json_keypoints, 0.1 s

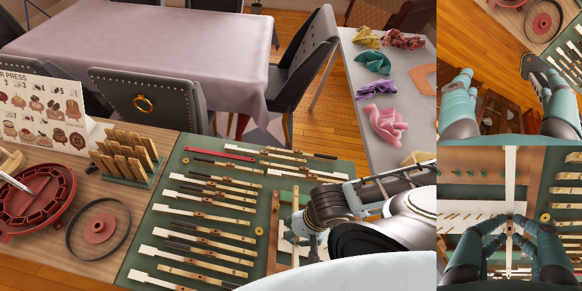R 181 -306 96, 0 0 -100, 58 81 0, 7, tips 19 -11 131, 19 13 131, -19 12 131, -19 -11 131. L 339 407 371, 0 0 -100, 0 -100 0, 112, tips 19 66 131, 19 -66 131, -19 -66 131, -19 66 131. Base. Camera 120 -31 729, 56 -25 -79, -41 -91 0
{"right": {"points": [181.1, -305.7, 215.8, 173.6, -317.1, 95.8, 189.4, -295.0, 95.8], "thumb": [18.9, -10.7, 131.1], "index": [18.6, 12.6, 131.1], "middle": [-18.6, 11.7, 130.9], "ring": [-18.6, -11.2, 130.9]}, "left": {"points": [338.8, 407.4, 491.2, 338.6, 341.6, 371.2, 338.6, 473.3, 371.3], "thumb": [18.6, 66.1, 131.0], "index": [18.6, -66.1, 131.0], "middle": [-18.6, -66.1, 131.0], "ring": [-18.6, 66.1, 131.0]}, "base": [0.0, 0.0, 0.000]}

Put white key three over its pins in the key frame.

{"right": {"points": [181.6, -306.4, 211.8, 176.2, -314.9, 91.8, 187.8, -298.6, 91.8], "thumb": [18.8, -5.7, 129.2], "index": [18.6, 4.3, 128.0], "middle": [-18.6, 5.5, 128.8], "ring": [-18.6, -4.8, 128.6]}, "left": {"points": [339.0, 407.2, 491.2, 338.7, 341.4, 371.2, 338.7, 473.1, 371.3]}, "base": [0.0, 0.1, 0.000]}
